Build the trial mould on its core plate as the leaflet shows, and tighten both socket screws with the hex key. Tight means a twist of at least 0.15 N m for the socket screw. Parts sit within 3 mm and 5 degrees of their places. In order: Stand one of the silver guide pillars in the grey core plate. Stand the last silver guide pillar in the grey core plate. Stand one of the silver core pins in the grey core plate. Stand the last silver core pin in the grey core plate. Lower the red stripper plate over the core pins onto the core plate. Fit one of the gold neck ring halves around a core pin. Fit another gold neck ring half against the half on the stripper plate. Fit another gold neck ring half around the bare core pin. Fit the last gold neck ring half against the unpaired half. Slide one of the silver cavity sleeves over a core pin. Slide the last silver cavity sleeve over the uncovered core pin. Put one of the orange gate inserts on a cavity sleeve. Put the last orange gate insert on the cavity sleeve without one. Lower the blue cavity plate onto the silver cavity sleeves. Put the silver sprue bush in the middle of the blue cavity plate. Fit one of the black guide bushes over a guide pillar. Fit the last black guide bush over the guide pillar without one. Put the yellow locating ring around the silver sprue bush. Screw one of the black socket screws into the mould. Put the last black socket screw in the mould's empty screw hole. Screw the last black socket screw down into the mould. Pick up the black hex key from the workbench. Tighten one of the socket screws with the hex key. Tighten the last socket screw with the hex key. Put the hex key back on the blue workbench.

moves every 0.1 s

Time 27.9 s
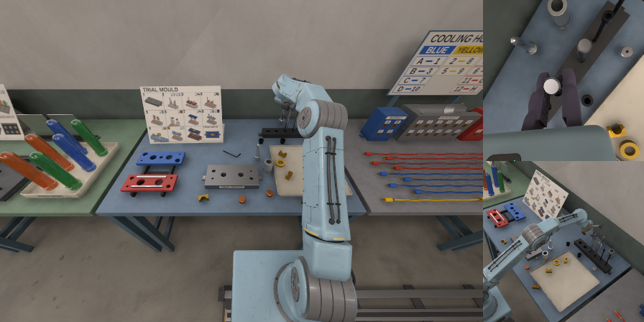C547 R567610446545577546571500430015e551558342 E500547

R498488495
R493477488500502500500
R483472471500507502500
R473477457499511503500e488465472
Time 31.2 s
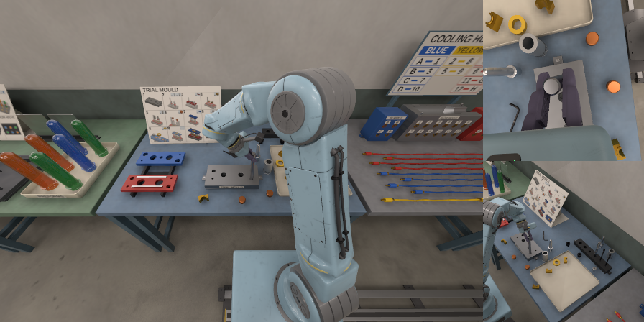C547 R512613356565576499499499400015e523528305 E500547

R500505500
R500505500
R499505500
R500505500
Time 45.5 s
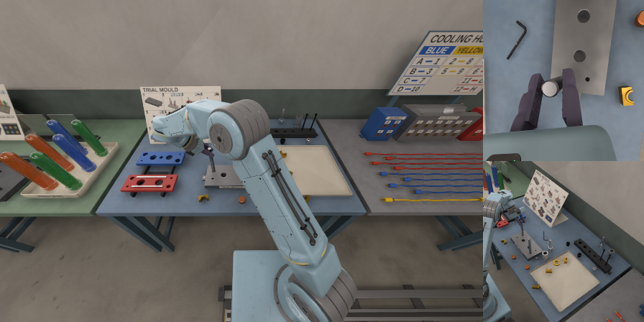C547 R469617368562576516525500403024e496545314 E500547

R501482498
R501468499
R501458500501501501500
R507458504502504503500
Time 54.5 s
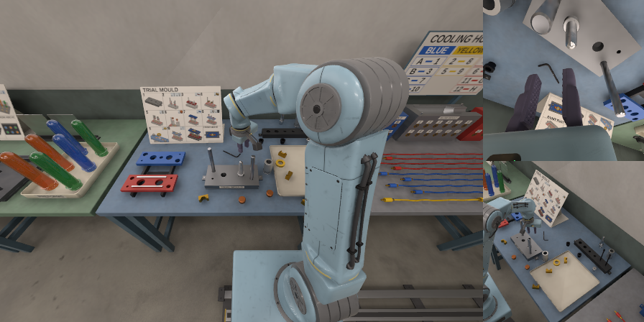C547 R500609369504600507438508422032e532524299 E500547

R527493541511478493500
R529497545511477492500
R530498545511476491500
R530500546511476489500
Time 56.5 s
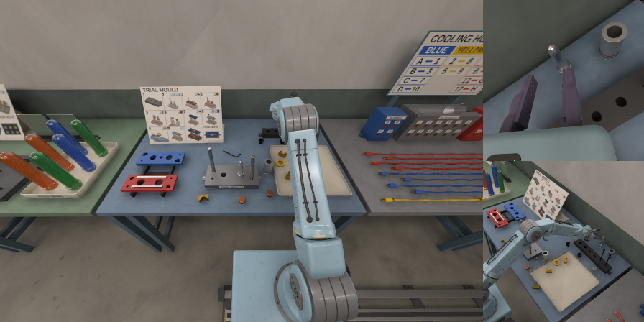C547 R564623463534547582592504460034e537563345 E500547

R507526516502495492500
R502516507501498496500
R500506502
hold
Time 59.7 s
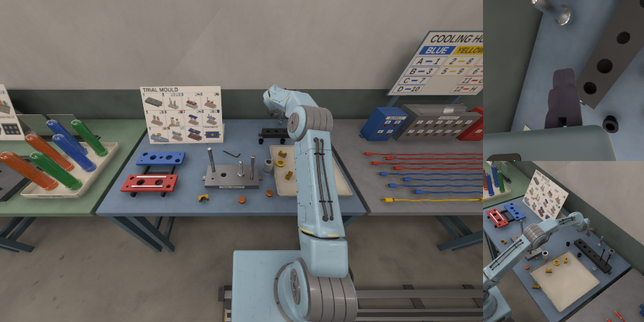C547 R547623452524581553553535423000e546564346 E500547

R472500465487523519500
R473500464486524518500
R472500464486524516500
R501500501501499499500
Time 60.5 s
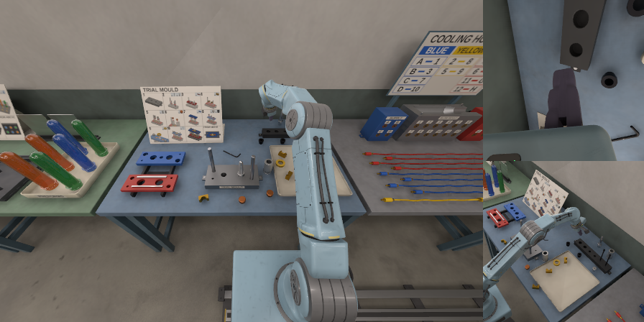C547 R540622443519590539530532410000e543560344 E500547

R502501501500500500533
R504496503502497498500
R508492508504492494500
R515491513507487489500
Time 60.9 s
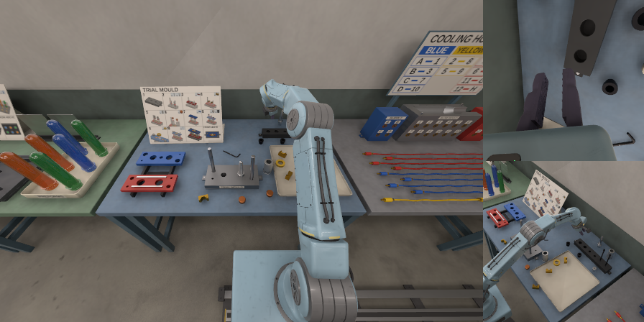C547 R542620445521587544539534414026e544560343 E500547

R521492519510482485500
R524495522511480482500
R525498523511479479500
R525502523511480477500
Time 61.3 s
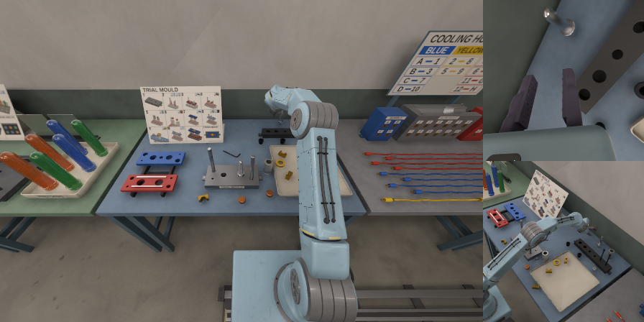C547 R553619455528571564571529436033e547560343 E500547

R526504523511482476500
R523508521510485477500
R519510517508488480500
R516512515507490482500
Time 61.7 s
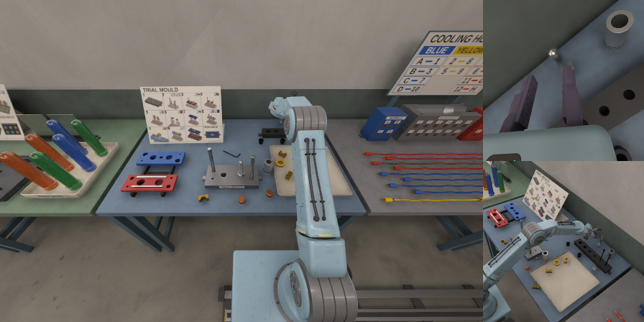C547 R563622463533552579590510457033e543564346 E500547

R511514511505493487500
R506515507503496492500e479518508
R505514505502497494500e484516507
R503510503e491511505
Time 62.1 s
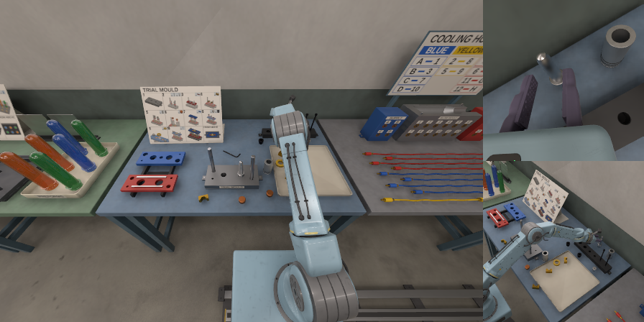C547 R566629466533545583593500463033e534572350 E500547

R500504501501500499500
hold
hold
R499503507
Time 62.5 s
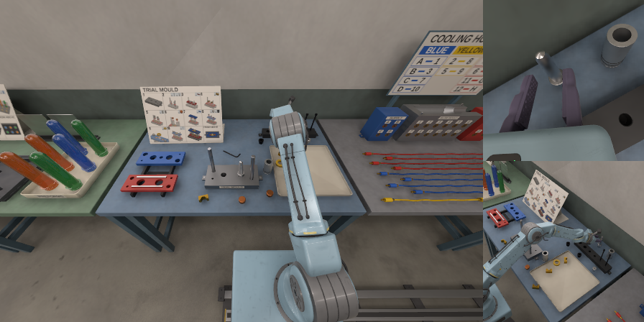C547 R565629466533544583593500463033e533573350 E500547

R498506514
R501510517
R505508517
R506508515
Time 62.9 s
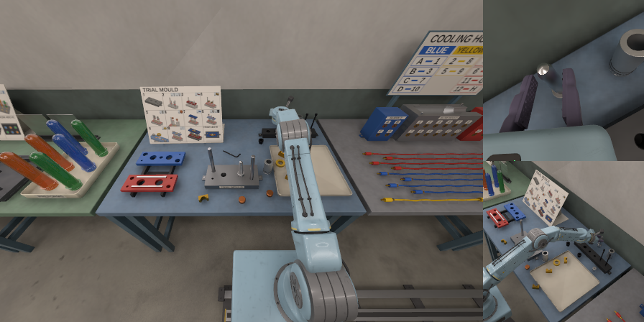C547 R566633473534544583593500463033e540581354 E500547

R504506511500500500488
R500502507
R496500504
hold
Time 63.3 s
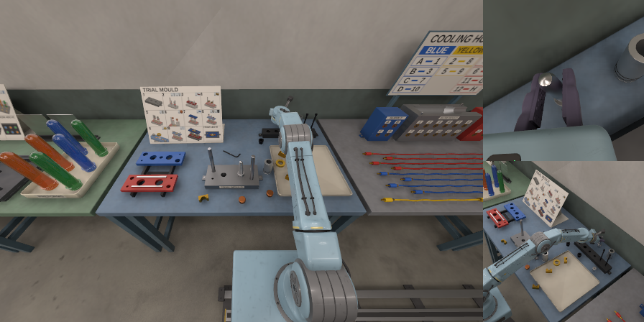C547 R566634476534544583593500463021e544586356 E500547

hold
R500500500500500500479
hold
hold
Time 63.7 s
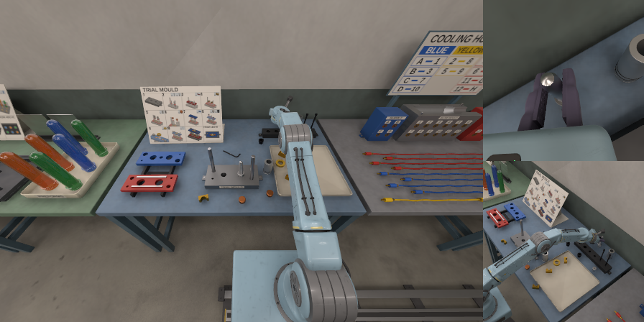C547 R566634476534544583593500463018e544586356 E500547

hold
hold
hold
R500497500
R500493500
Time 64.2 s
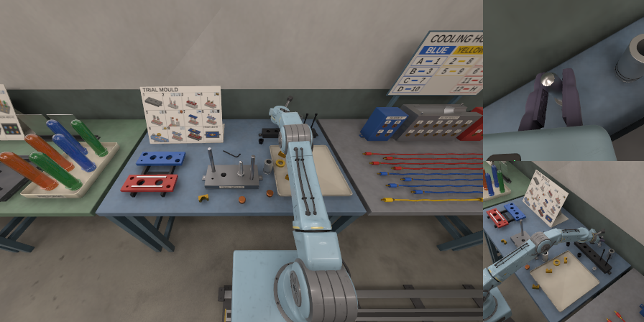C547 R566633476534544583593500463018e544586356 E500547

R500490500
R500490499
R500493499
hold
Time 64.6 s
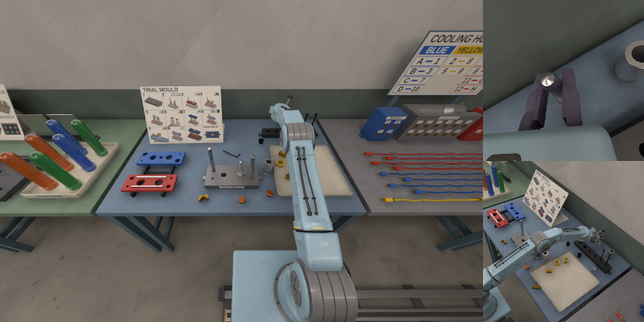C547 R566630476534544583593500463018e544584355 E500547

hold
R500500500
R499498499501500501500
R497491496500501504500
R493484491498503507500
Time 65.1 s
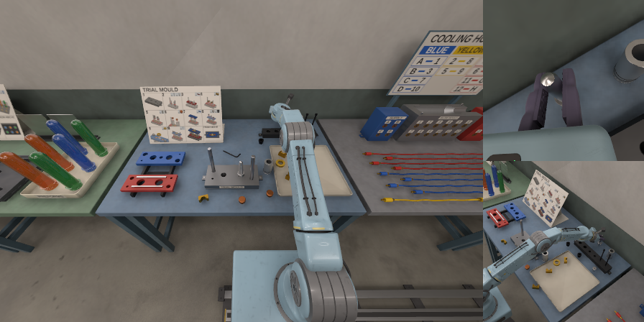C547 R565629475533545583592502462018e544582354 E500547

R486484481494508515500
R478489472492512522500
R474492468491514524500
R474494467490516523500
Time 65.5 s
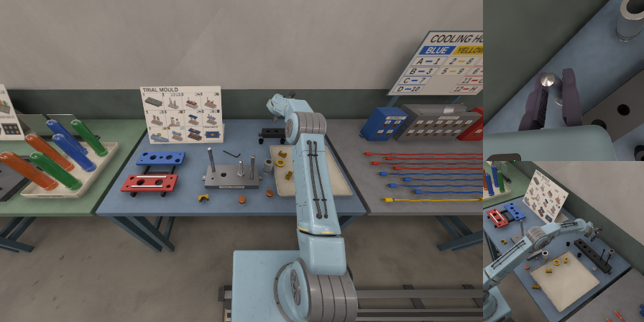C547 R557624465530562572582522447018e546569349 E500547

R473496467489518523500
R473497466489519523500
R473498466488521522500
R473498466488522520500
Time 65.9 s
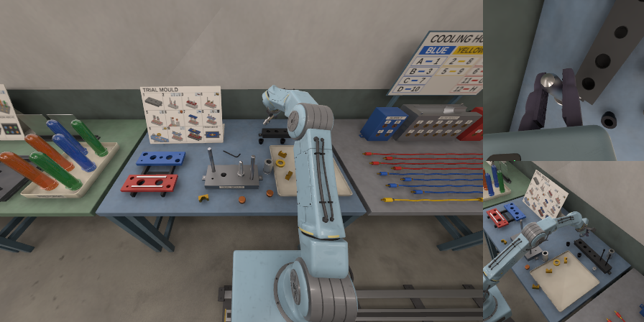C547 R546622450524581553553535422018e545561344 E500547

R472499466487522518500
R474499466487523516500
R474499466487524515500
R473498465486525513500
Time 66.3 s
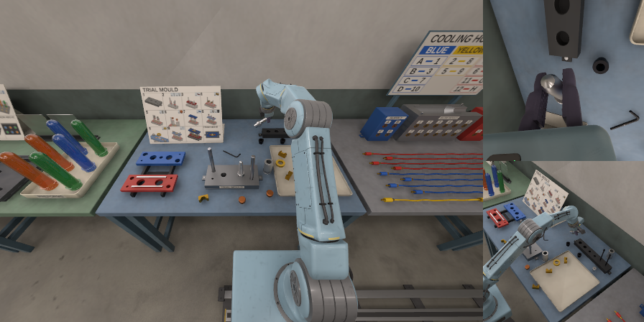C547 R534622436517594529515527405018e541557342 E500547

R473499465485526512500
R473499466485526510500
R474498466485526508500
R473498466484526506500
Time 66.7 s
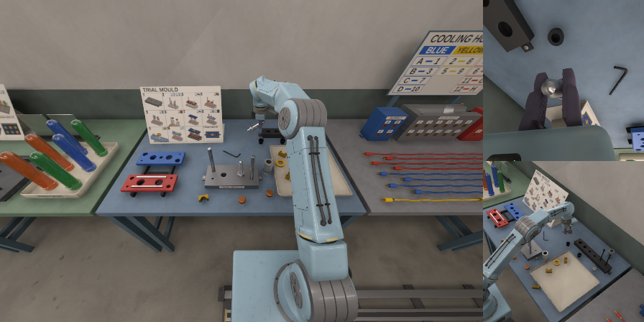C547 R522622420508600503474505403018e536556340 E500547

R473499466483526505500
R473499466483526503500
R474499466482526501500
R474499466482525500500
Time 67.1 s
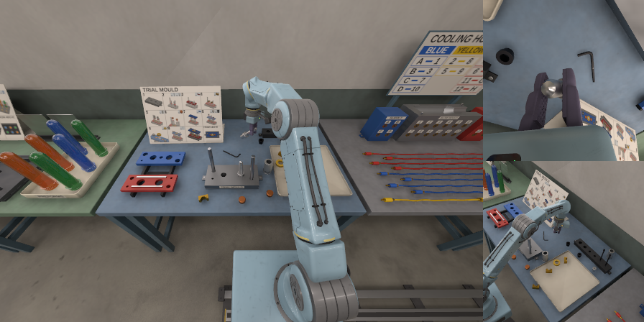C547 R510621405499597476439480423018e531556340 E500547

R474499467481524498500
R474499466480524496500
R473500466480524494500
R474499466480523493500
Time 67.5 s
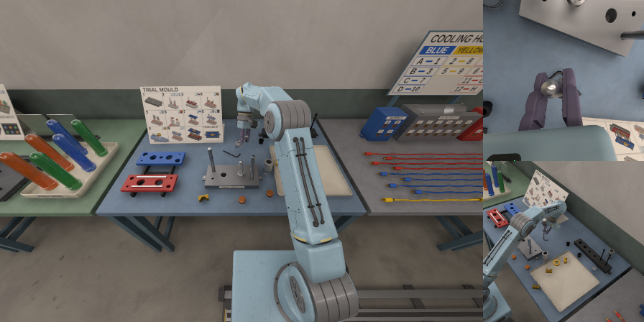C547 R499621391490587451416467457018e526557339 E500547

R474499467479521492500
R474499467478520490500
R474500467478519488500
R473500466478519488500
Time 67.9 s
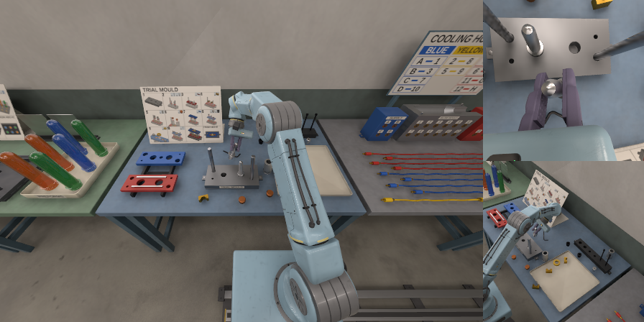C547 R487620376483569430404473496018e521558339 E500547

R475502468478517487500
R476503470478514486500
R480505475482511488500
R486505483487507491500
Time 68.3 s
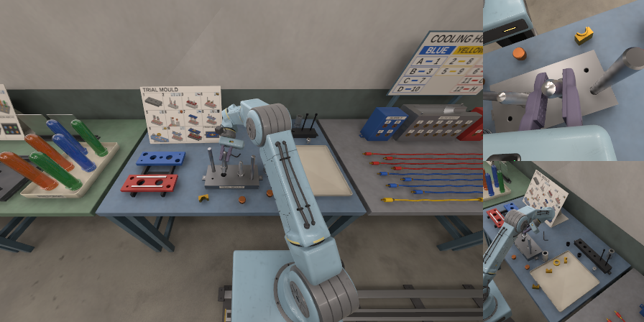C547 R477622363478550416403493522018e515559338 E500547

R493503490492504495500
hold
R500500500
hold
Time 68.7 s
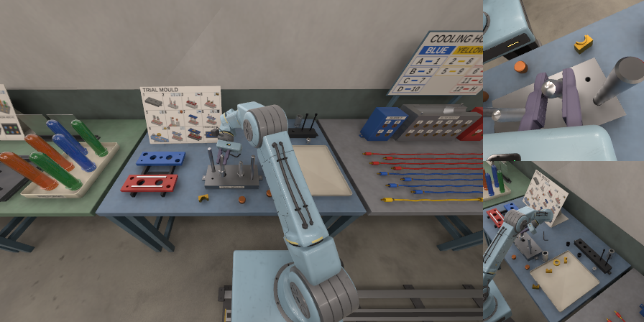C547 R475622361477545414403499526018e513560338 E500547

R500500500502500499500
R499501500512500496500
R498501500521501493500
R499499500516501495500
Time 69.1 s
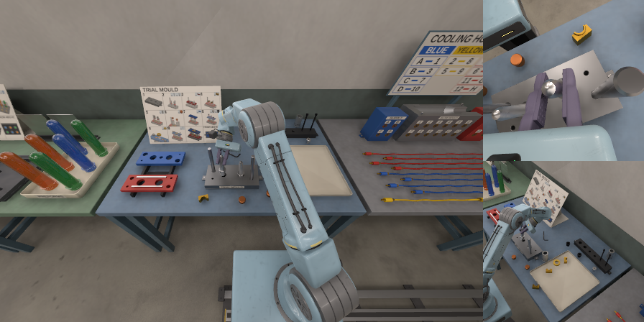C547 R475623361479559422403500526018e509555332 E500547

hold
R501500502501500499500
hold
hold
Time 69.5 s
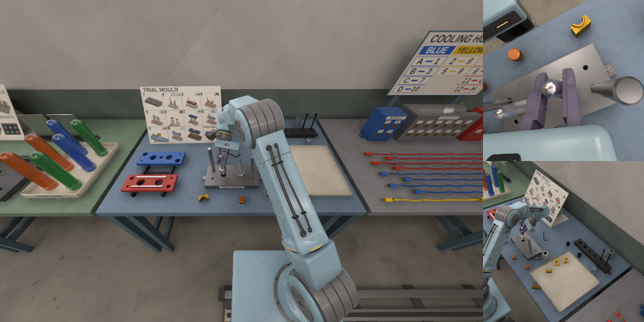C547 R475623361480564426404501526018e508553330 E500547

R500502500
R500504499
R500505499501500500500
R501505499
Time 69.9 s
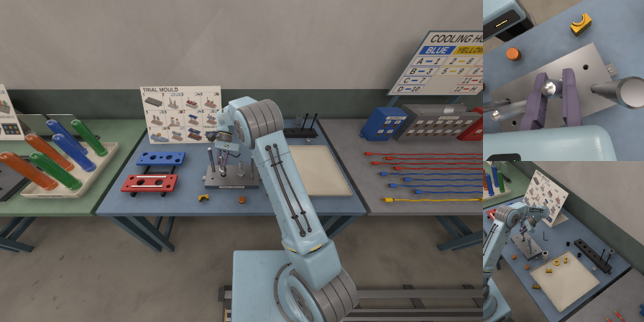C547 R475625361480565426404501526018e508553330 E500547

R500505499
R500505500
R500505500500499500500
R500505500
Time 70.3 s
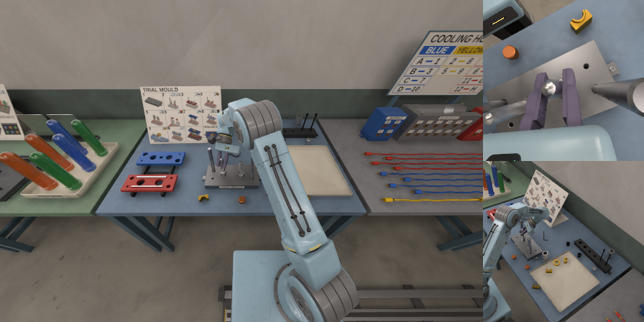C547 R475627361481565426403500526018e507554330 E500547

R500505500
R500505500
R500505500
R500505500
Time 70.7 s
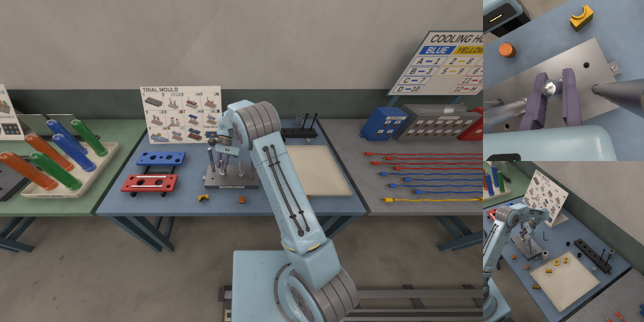C547 R475630361481565426403500525018e507555331 E500547

R500505500
R500505500
hold
hold
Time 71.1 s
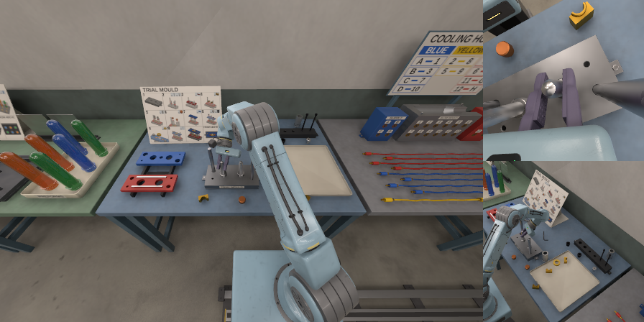C547 R475632361481565426403500525018e506556332 E500547

R500499500
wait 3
R500500500500500500515
R500500500500500500510
hold
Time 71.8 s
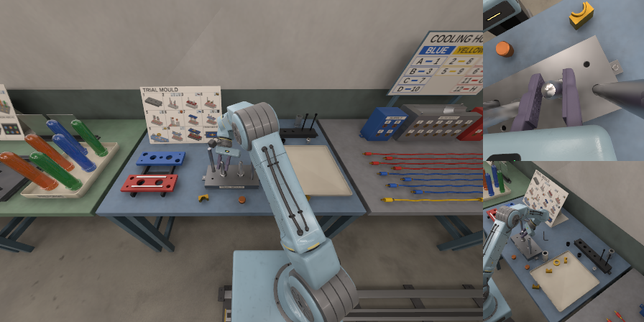C547 R475632361481565426403500525028e506556332 E500547

hold
hold
R498500500
R497496500
R498482500
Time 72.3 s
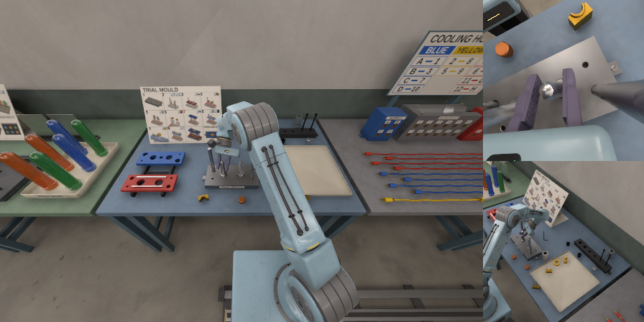C547 R474631361481565426403501525028e506556332 E500547

R499466500
R500456500
R498452499501499501500
R489456497505495504500
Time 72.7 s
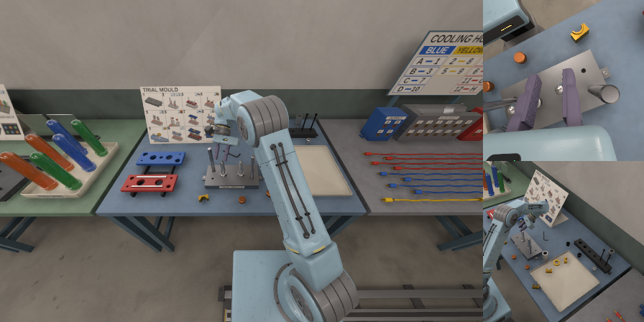C547 R473613361481566427403500525028e510549327 E500547

R478463494510490508540
R466475492514484513500
R461486491516480515500
R458493491517478514500
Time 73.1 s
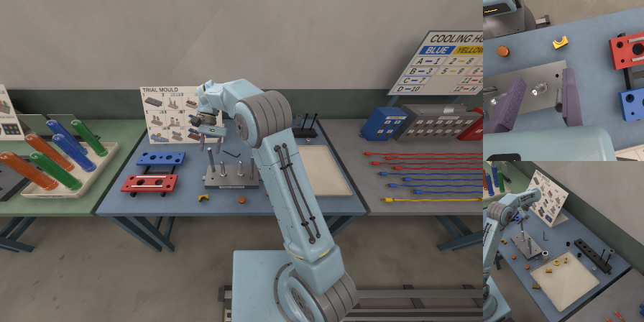C547 R460602358484576437402480500055e507544321 E500547

R459496490517478513500
R457500491517477513500
R458503491516476511500
R459505491516476510500
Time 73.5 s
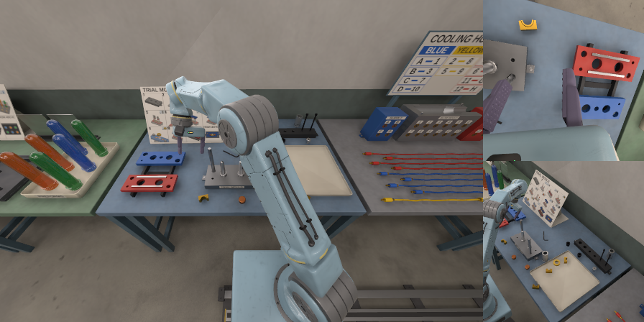C547 R441601354489588453414468460068e500545316 E500547

R458506491516475509500e476507488
R459509491516475507500
R458513491516474506500
R458515492515473505500
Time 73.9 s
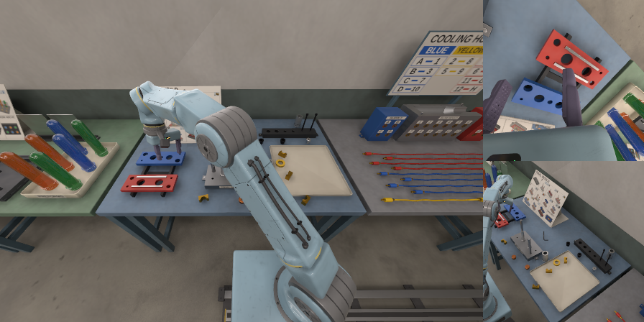C547 R423605350493596472441473424068e489549312 E500547

R459519492514473503500
R460524492514474502500
R461529492513475501500
R464539493512476499500
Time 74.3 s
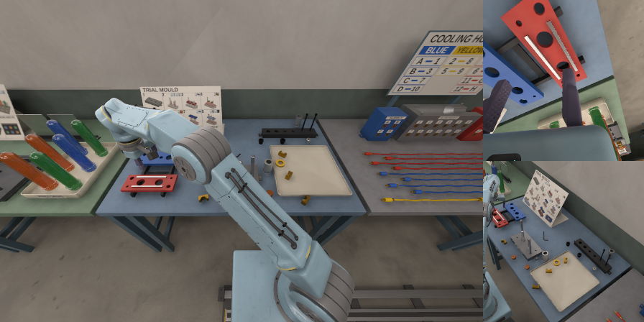C547 R405615347498599490478490403068e476559308 E500547

R471545495510480499500
R481545497507487499500
R491537499504494500500
R497522500
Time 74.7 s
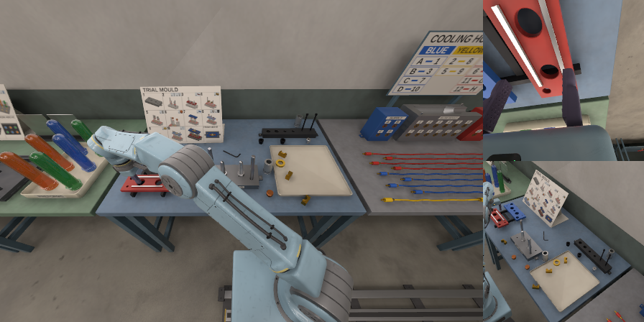C547 R396633345500600500500500400068e468569307 E500547

R499507500500500500500
hold
hold
R501511501
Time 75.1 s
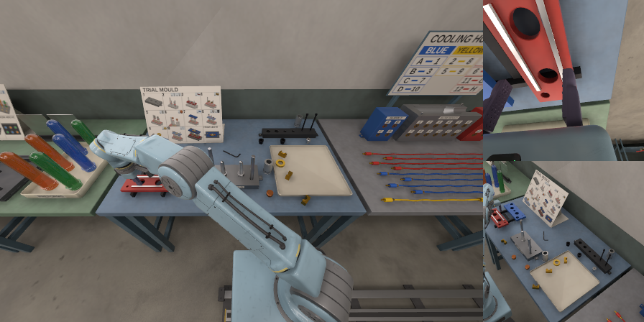C547 R396634345500600500500500400068e467569307 E500547

R501521501
R500523501
R500516501500500500492
R500510502
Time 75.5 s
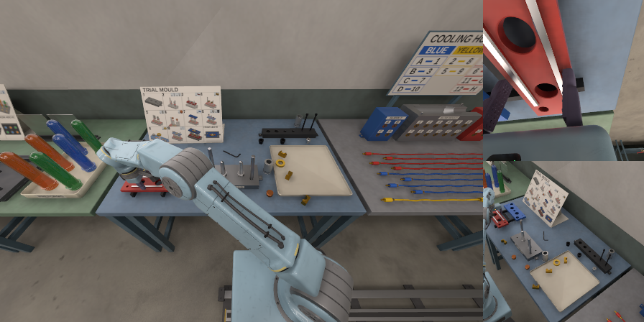C547 R396643345500600500500500400066e466572308 E500547

R500504504
R500501503500500500490
R500501502500500500460
R500501501500500500490
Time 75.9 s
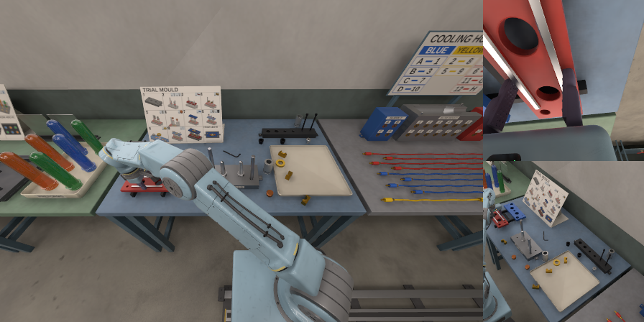C547 R396644346500600500500500400058e466573309 E500547

R500501501500500500490
R500501501500500500490
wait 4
R500496501
R500491501
